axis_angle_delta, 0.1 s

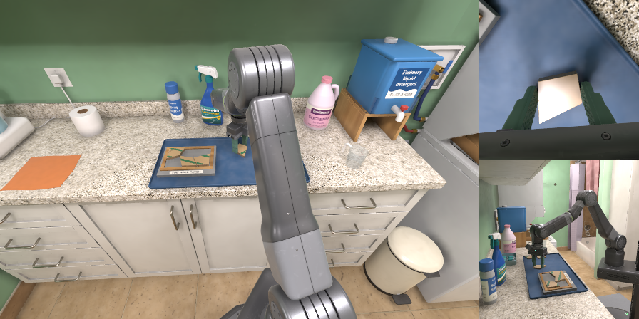R 495 432 903, 0 0 -100, 100 -9 0, 51. Camera -98 48 1467, 62 41 -67, 55 -84 0

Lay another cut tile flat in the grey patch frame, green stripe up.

position: -0.2 0.1 1.2; rotation: -0.11 0.11 -0.99 0.5; gripper: 4.1
